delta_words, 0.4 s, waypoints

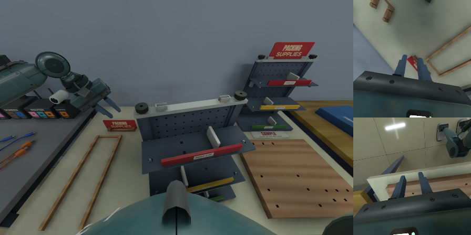R 521 417 8, 0 100 0, -100 0 -8, 33. L -247 296 361, 37 91 17, -78 41 -48, 28. Base. Head 0 42. Camera 476, 0 67 74, 100 0 0

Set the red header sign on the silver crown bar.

R right 0 L left 31 down 28 away 47 tipnear 13 ccw 21 tipright 4 B500500500
